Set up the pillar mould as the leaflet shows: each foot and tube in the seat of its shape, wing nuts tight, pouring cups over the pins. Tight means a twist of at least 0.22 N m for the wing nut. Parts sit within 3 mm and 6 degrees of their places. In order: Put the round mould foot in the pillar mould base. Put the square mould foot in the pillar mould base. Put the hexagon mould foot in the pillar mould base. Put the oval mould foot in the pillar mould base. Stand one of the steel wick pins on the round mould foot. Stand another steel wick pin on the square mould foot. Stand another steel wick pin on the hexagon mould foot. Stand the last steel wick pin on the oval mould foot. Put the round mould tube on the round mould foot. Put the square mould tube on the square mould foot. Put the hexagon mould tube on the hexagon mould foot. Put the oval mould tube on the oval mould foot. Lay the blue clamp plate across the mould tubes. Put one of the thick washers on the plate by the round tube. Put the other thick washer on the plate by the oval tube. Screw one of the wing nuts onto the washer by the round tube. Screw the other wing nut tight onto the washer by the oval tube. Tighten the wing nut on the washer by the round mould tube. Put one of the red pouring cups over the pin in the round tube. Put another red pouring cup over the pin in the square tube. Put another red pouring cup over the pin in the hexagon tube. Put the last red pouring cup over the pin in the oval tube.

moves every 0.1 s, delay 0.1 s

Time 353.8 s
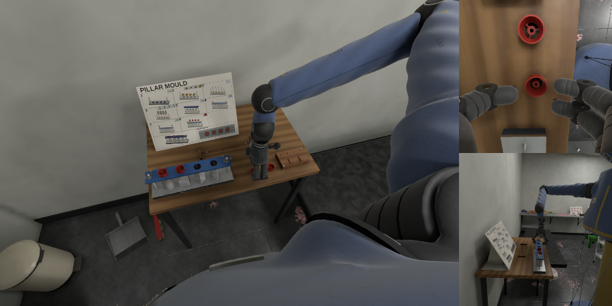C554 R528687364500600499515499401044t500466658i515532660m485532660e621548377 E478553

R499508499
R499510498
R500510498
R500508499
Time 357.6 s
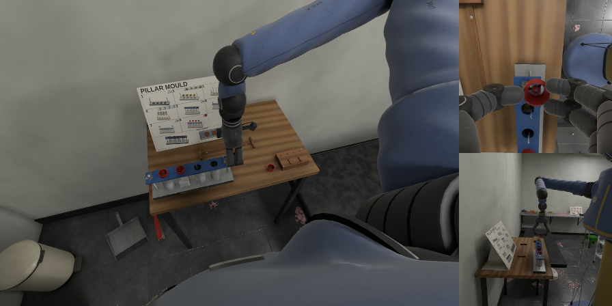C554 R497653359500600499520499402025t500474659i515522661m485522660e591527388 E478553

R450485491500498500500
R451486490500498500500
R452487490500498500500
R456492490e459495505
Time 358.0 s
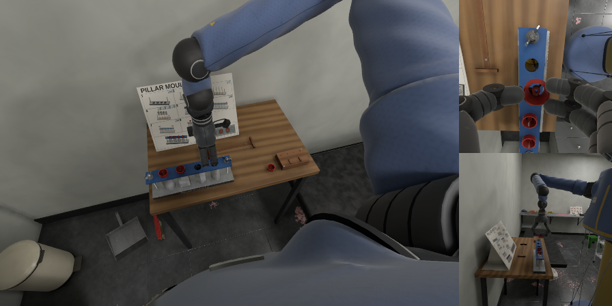C554 R476647356501600500522500403025t500474659i515522661m485522661e568523393 E478553

R466503493500499501500e468503503
R478514495500499501500e479511503
R490515497e492514503
R497509499i500497498m500497498
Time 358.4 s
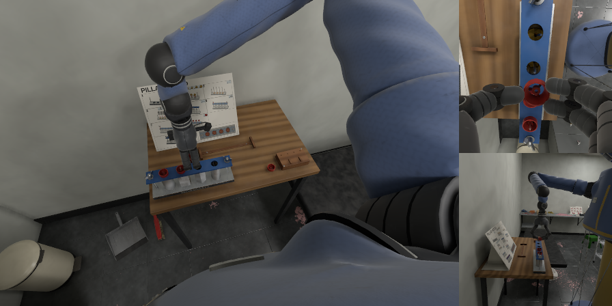C554 R466651354501600499524499403025t500474659i515522661m485522661e556525394 E478553

R500504499
R499501498
Rm500497499
hold
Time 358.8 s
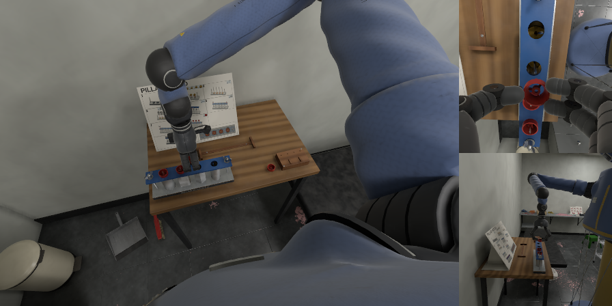C554 R466653354500600499524499403025t500474659i515522660m485522660e556526394 E478553

hold
R500499499
hold
hold
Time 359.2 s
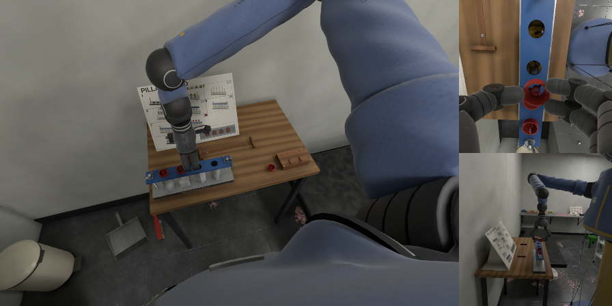C554 R466653354500600499524499403026t500474659i515522660m485522660e556526394 E478553

R504500500
R508502501
R509502502
R507502502
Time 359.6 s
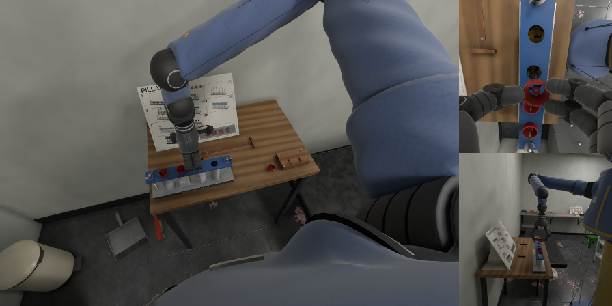C554 R469654355500600499524499403026t500474659i515522660m485522660e559527394 E478553

R503502500
R500503499
R499505498
R499508498
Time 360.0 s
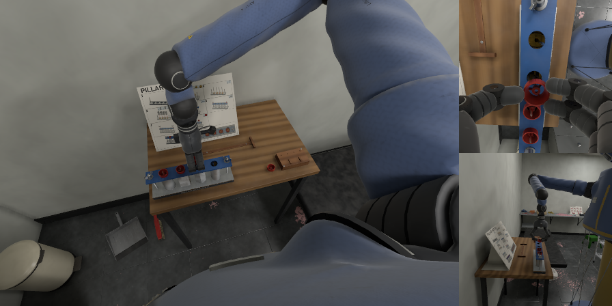C554 R470656355500600499524499403026t500474659i515522660m485522660e560529394 E478553

R499508499
R500506499
R500504498
R500503498
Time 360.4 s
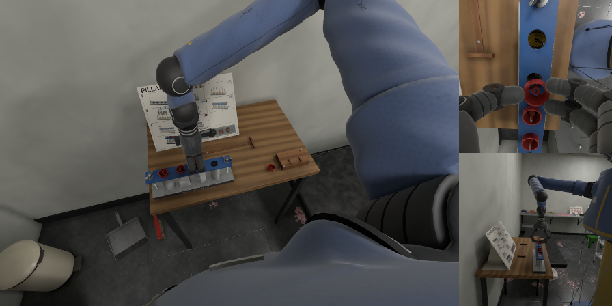C554 R470659355500600499524499403026t500474659i515522660m485522660e560531395 E478553

R499502499
R499503499
R500504499
R500504500
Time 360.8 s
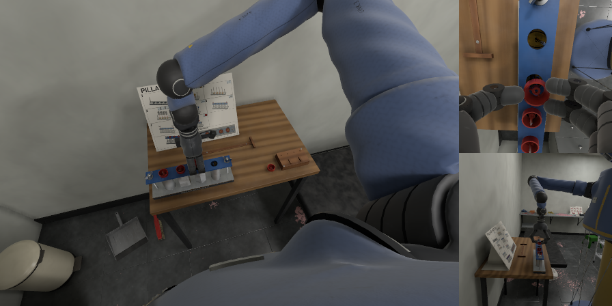C554 R470661355500600499524499403026t500474659i515522660m485522660e559533395 E478553

R500505501
R501506501e502503500
R501505500
R499504499
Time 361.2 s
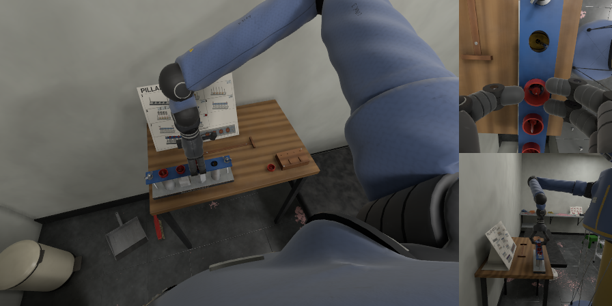C554 R470664356500600499524499403026t500474659i515522660m485522660e559534395 E478553

R499505498
R499505499
R499504499
R499503499
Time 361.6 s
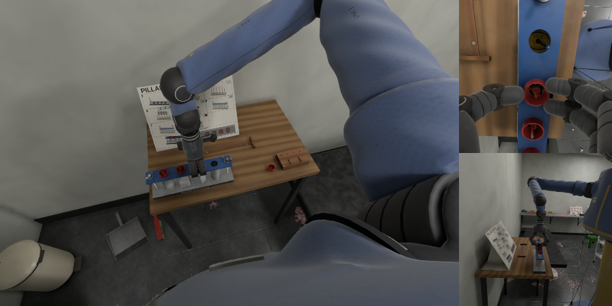C554 R470667356500600499524499403026t500474659i515522660m485522660e559536395 E478553

hold
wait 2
Rt500501499i500499499m500498499
R500498499t500499500i500499500m500499500
R500497499t500498500i500502500m500502500
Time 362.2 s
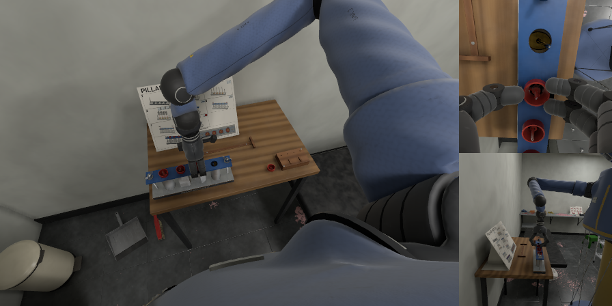C554 R470667356500600499524499403026t500474659i515522660m485522660e559536395 E478553

R500496498t500497500i500503500m500503500
R499493498t500496500i500505500m500505500
R499488499t500493500i500509500m500509500
R501478499t500495500
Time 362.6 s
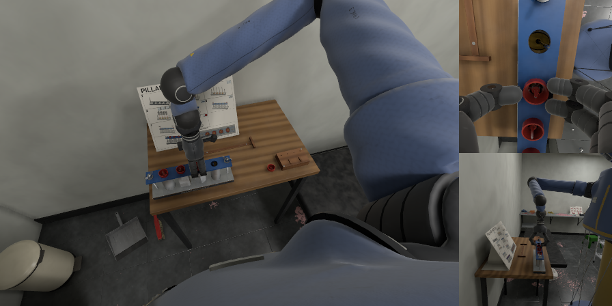C554 R470665356500600499524499403033t500470659i515525660m485526660e559534395 E478553

R505471499
R521475502e529483495
R538485506500501500500e548489493
R549498508500502500500t500501500e557500491
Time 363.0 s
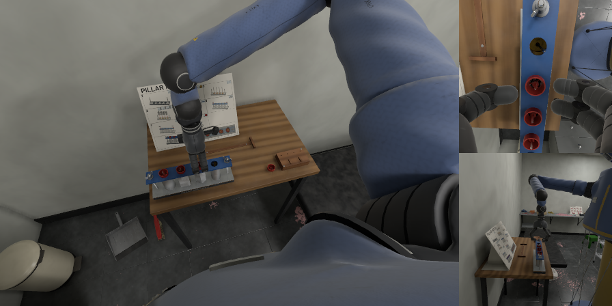C554 R477655357500600500523500403044t500466659i515532660m485532660e572527393 E478553

R553507509e560508489
R554510509500501499500e562511487
R553510509500502499500e562513484
R552511508e562512480
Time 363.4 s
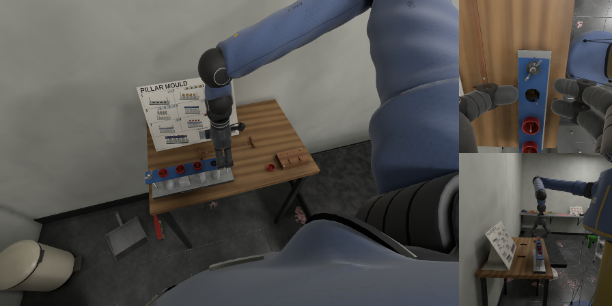C554 R499658361499600500521500402043t500467659i515532660m485532660e597531387 E478553

R553511508501501500500e561511475
R553510509501502500500
R553509509
R553512509500501499500
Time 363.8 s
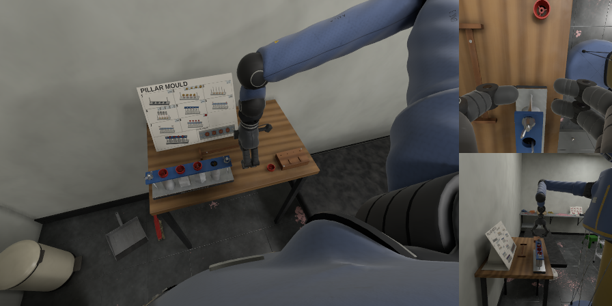C554 R522663365499600500519500402043t500467659i515532660m485532660e624536375 E478553

R551514509501502499500e551511466
R545522508
R536530506
R523534504500501499500
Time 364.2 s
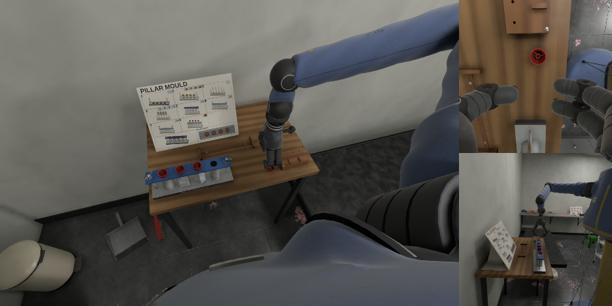C554 R543672369499600500517500401043t500467659i515532660m485532660e642543362 E478553

R511531501
R502522500
R500512499
R500504498
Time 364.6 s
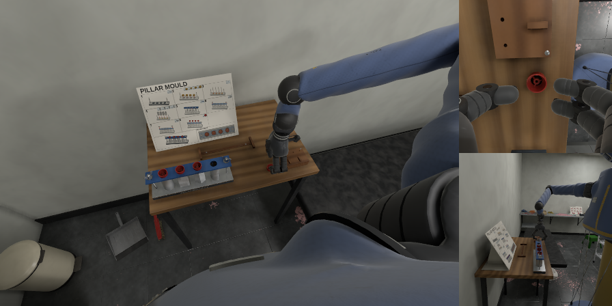C554 R548684370500600500516500401043t500467659i515532660m485532660e642547362 E478553

R500500498
hold
hold
R497501499
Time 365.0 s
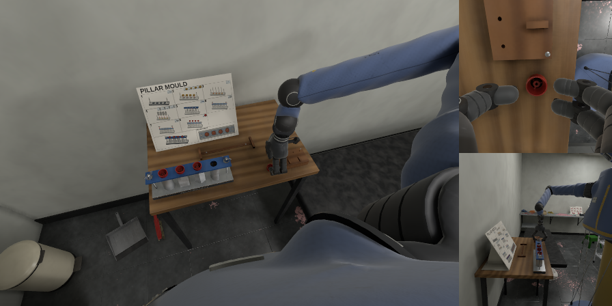C554 R548685370500600500516500401043t500467659i515532660m485532660e642548362 E478553

R496504498
R497505498
R499505498
R500508498
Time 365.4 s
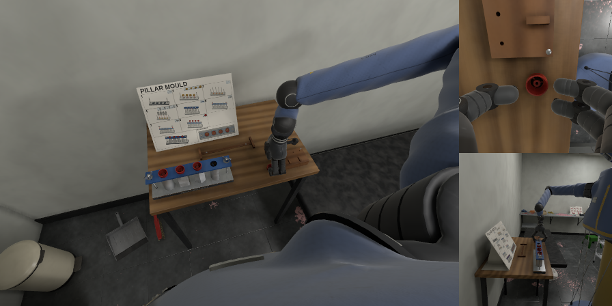C554 R547688370500600500516500401043t500467659i515532660m485532660e641549363 E478553

R499511499
R499511499e502512498
R499509499e503513497
R500506499e505510496
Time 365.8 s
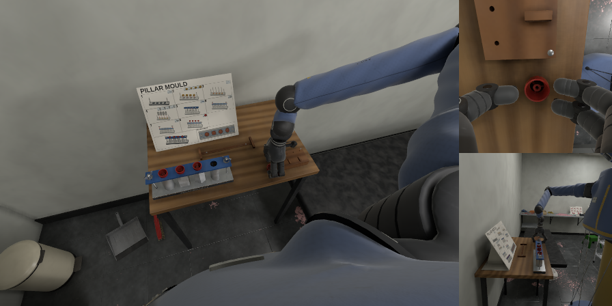C554 R547692370500600500516500401043t500467659i515532660m485532660e640552364 E478553

R499502499e506510495
hold
hold
hold
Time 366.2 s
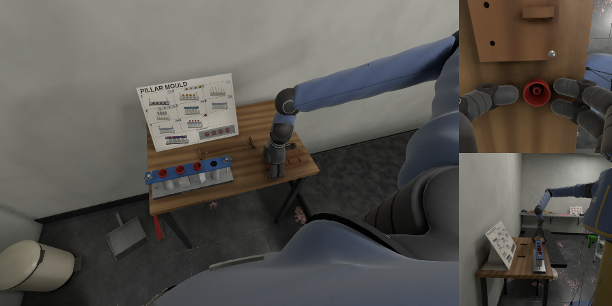C554 R547694370500600500516500401043t500467659i515532660m485532660e641556363 E478553

hold
Rt500506500i500495500m500495500
hold
Ri500495500m500495500
Rt500503500i500495500m500495500
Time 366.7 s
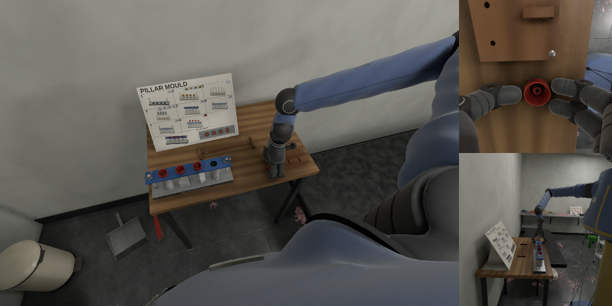C554 R547694370500600500516500401033t500472659i515528660m485528660e641556363 E478553

Ri500495500m500495500
Rt500502500i500495500m500495500
Rt500503500i500495500m500495500
Rt500498500i500500499m500495500
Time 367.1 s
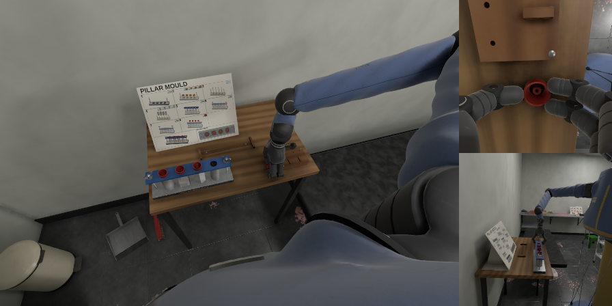C554 R547694370500600500516500401028t500473659i515524661m485523660e641556363 E478553

Rt500500499i500499499m500499499
Rt500502498i500498499m500499499
Rt500504498i500497499m500499499
hold
